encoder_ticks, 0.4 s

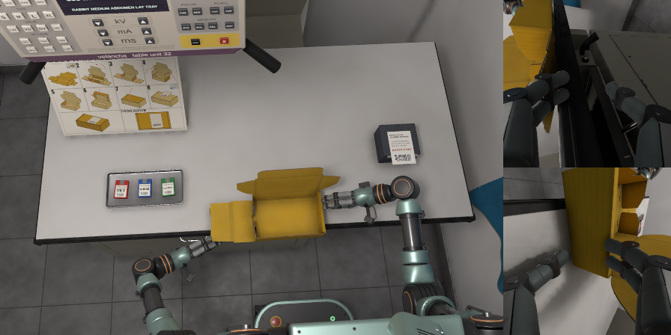R joints 12 0 84 56 -94 -86, 479 -43 853, -1 83 -56, -2 56 83, 42, tips 0 -30 145, 12 28 146, -12 30 147. L joints -3 34 51 120 -83 -124, 392 333 765, 39 -89 -25, -9 23 -97, 43, tips 0 31 146, 12 -29 147, -12 -29 147. Torso joints 738. Base. Camera 127 236 2234, 33 -3 -94, -5 -100 1
2182,2048,3009,2687,976,1069,42,0,-30,145,12,28,146,-12,30,147,2008,2435,2633,3410,1104,636,43,0,31,146,12,-29,147,-12,-29,147,738,0,0,2048

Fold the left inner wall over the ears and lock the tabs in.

2183,2044,3005,2676,976,1070,27,0,-30,145,12,23,145,-12,22,145,1962,2505,2838,3363,1125,748,43,0,31,146,12,-29,147,-12,-30,147,738,0,0,2048
